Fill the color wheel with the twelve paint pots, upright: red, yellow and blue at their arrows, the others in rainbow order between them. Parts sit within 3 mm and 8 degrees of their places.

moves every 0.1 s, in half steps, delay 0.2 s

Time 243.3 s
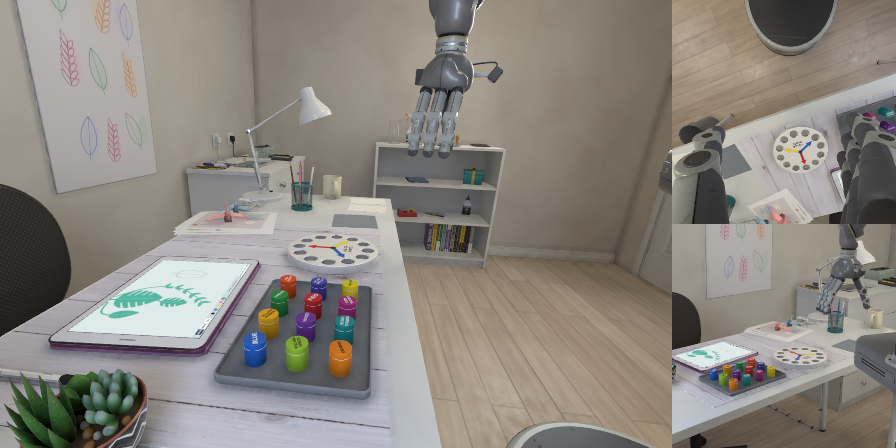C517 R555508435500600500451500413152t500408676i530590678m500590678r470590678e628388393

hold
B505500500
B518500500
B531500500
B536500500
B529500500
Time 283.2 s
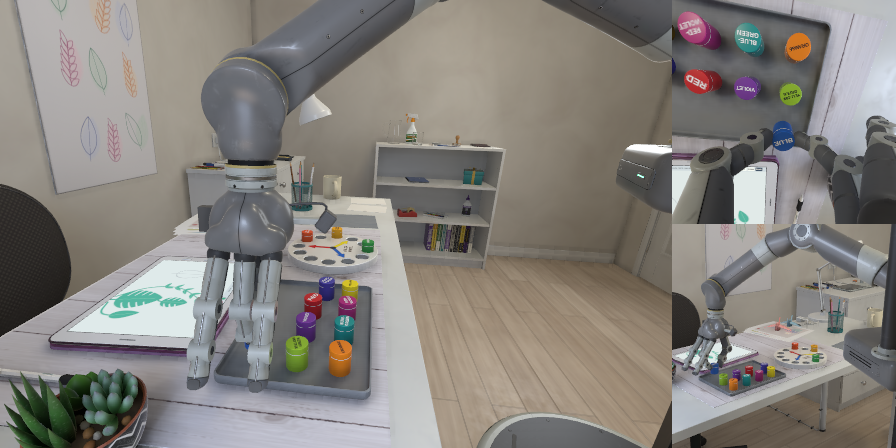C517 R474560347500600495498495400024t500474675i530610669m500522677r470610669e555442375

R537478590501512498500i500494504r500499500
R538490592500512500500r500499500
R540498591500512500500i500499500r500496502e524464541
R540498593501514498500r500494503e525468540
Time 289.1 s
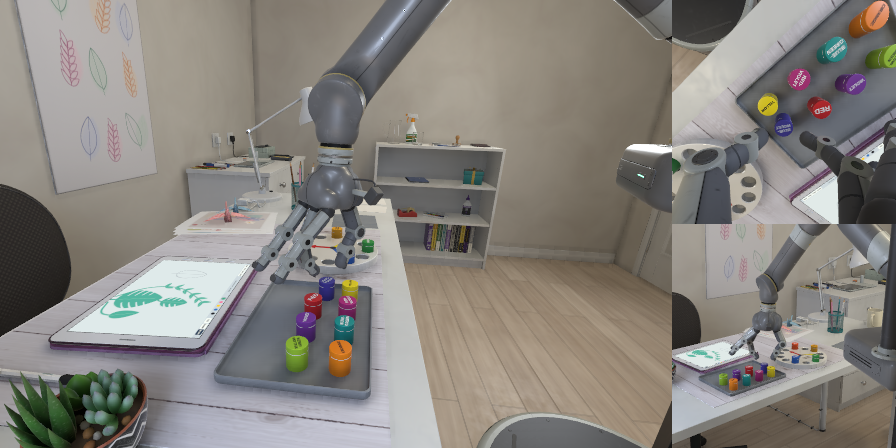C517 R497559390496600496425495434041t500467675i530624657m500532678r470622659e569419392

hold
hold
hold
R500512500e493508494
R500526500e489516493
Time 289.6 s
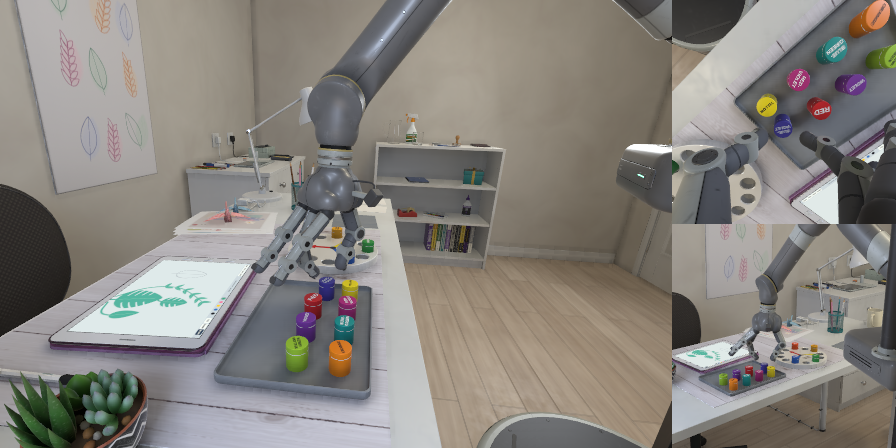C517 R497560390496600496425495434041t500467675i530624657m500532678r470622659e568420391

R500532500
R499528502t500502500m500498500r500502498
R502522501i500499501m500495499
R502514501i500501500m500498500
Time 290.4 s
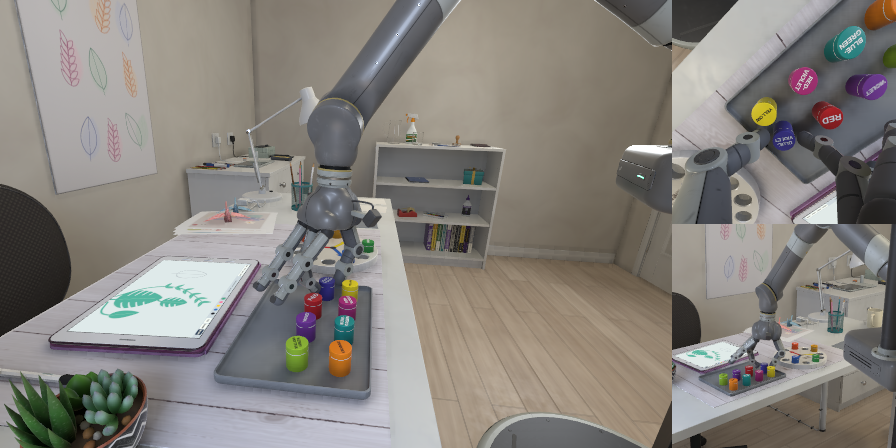C517 R497568390496600496425495434034t500470675i530624657m500527677r470621660e565425391

Rt500505500m500496500
Ri500502498m500497501
Rt500501500m500499500
Rt500505498i500503498m500492497r500503498
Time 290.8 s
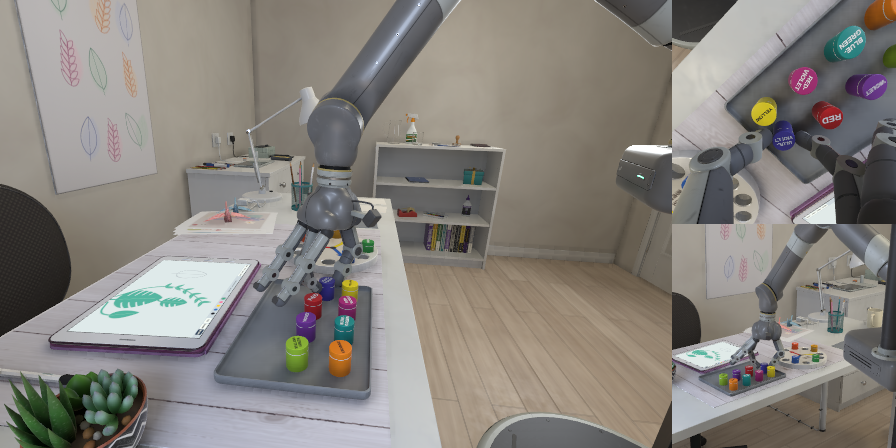C517 R497568390496600496425495434028t500473676i530620661m500524678r470620661e565425391

Rt500510496i500498501m500484494r500499501
R500498500t500513496i500493505m500480493r500494504
R500488500t500512496i500492506m500482493r500492507
R502474501t500512496i500492506m500482493r500492506
R501458502500494500500i500492505r500492505
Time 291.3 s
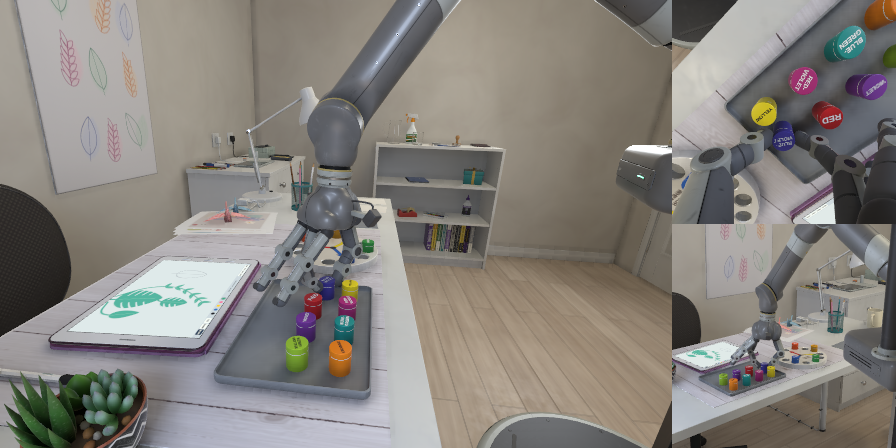C517 R497568390496600496425495434024t500474675i530619662m500522677r470619662e565425391

R499446510500486500500i500492505r500492505
R499446535500476500500i500492505r500492505
R499454562500470500500i500492505r500492505
R498472580500468500500i500492505r500492504
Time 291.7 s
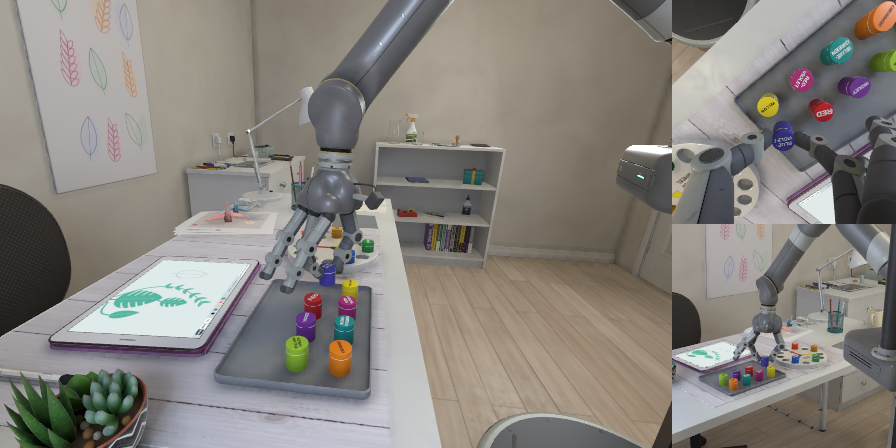C517 R497559391496600496429495430024t500474675i530609669m500522677r470608669e569419392

R501490583498468499500i500492504
R500502581499470498500
R499508574500472500500r500495502
R499512560500478500500i500497501
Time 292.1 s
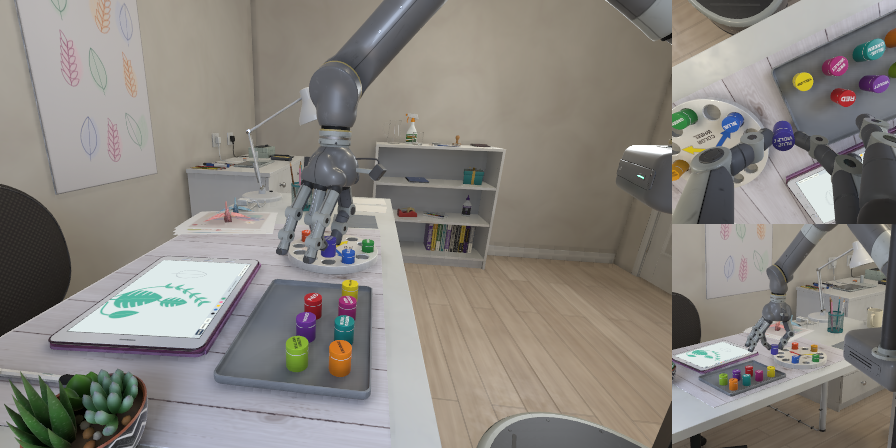C517 R497553407497600495448494415024t500474675i530600674m500522677r470599674e573418403

R501514546500484500500
R499512529502490501500
R500510516502494501500
R498506506
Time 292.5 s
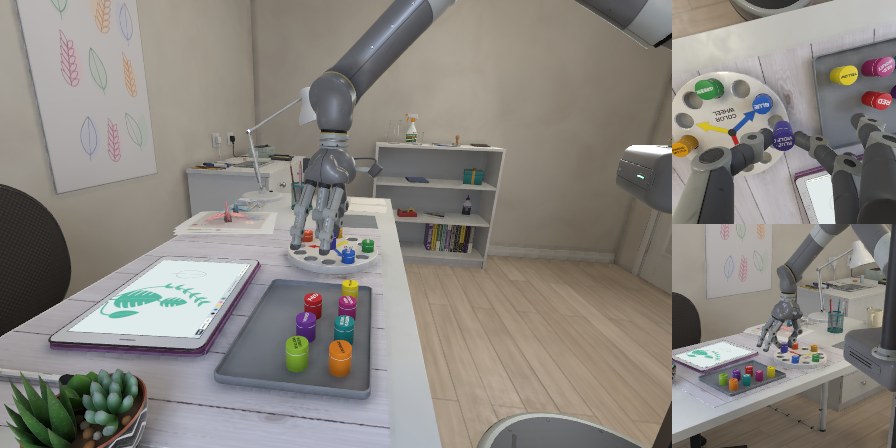C517 R497555421498600494464494407024t500474675i530595676m500522677r470595676e573422412

R499504502
hold
hold
hold
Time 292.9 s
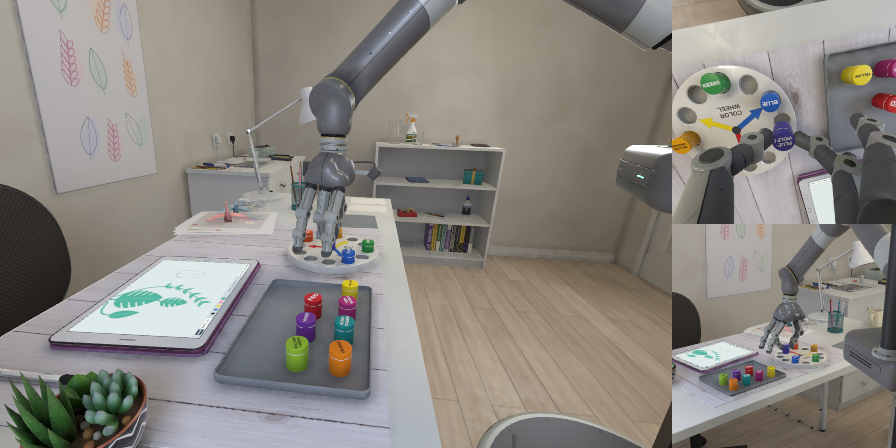C517 R497557423498600495466495406024t500474675i530595676m500522677r470595676e572424413

R500518500
R502536501
R502540499
R501530498
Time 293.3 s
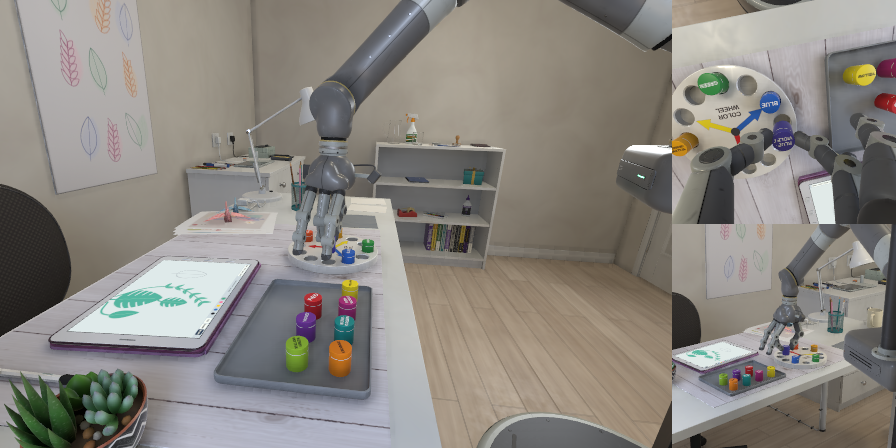C517 R497560423498600495466495406024t500474675i530595676m500522677r470595676e572425413

R500522500
R500516500
R500508500
hold
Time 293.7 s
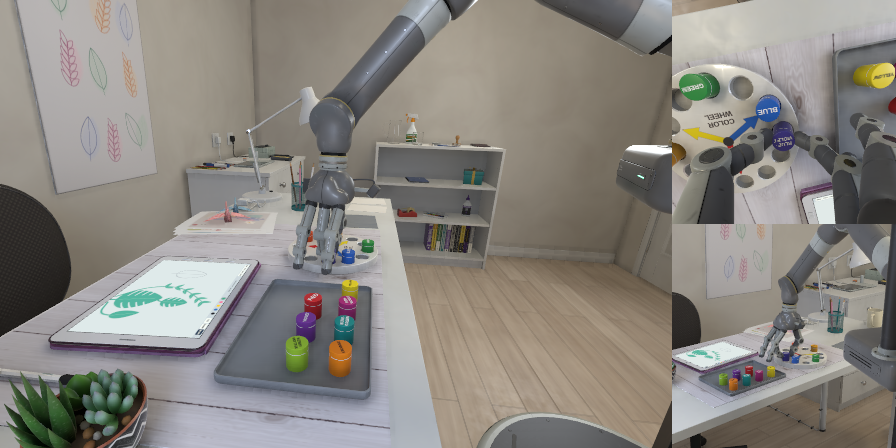C517 R497566423499600495466495406024t500474675i530595676m500522677r470595676e569429414

hold
Rt500506498m500491497
Rt500499500m500499500
Rt500498500m500501500
Rt500497500m500502500
Rm500502500
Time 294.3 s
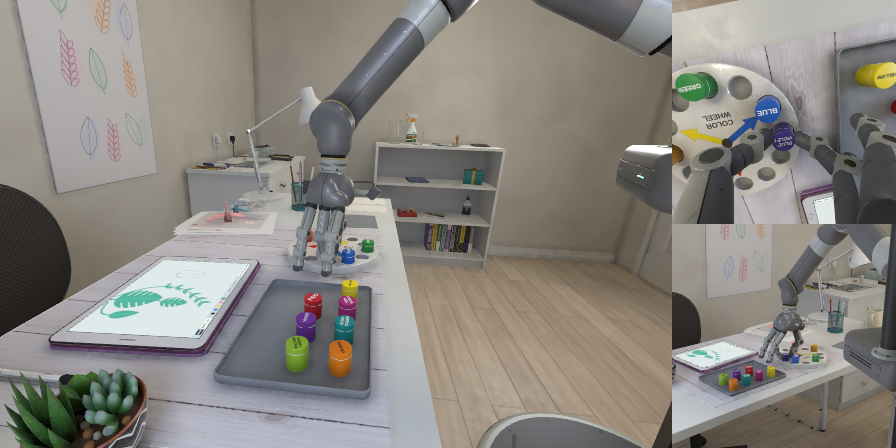C517 R497567423498600495466495406025t500474675i530595676m500522677r470595676e569429414

hold
Ri500502499m500502500r500502499
Ri500515492m500502500r500515492
R500494500t500496500i500517491m500506500r500517491
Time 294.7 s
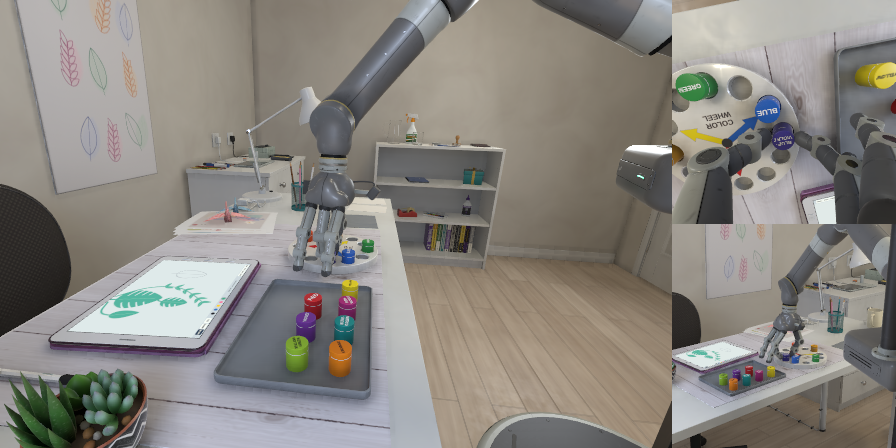C517 R497567423498600495466495406030t500471675i530595676m500525677r470595676e569429414

R500480500i500517490r500517490
R500464494500502500500t500496501i500515490r500515489
R498450483500508500500i500513490m500502501r500513490
R496454458500518500500i500510492r500510492
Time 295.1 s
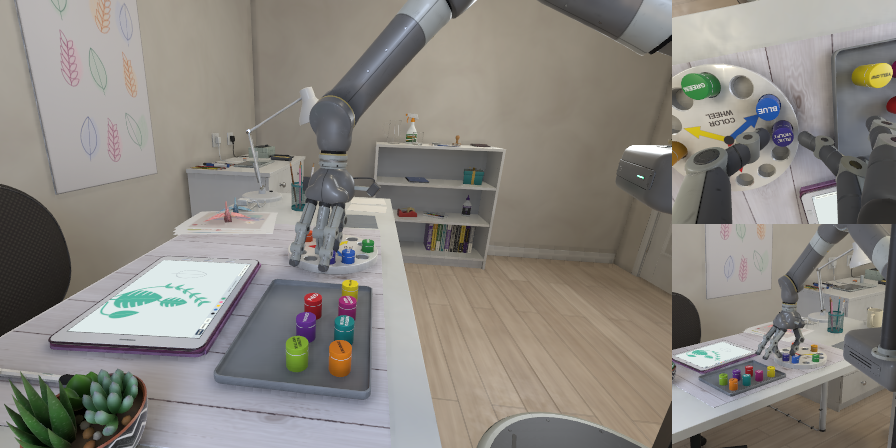C517 R497564423498600495466495406038t500468675i530612667m500530678r470612667e570428414

R492466428500526500500t500499500
R491482407500530500500
R491492400500530500500
R490498402500530500500r500501499
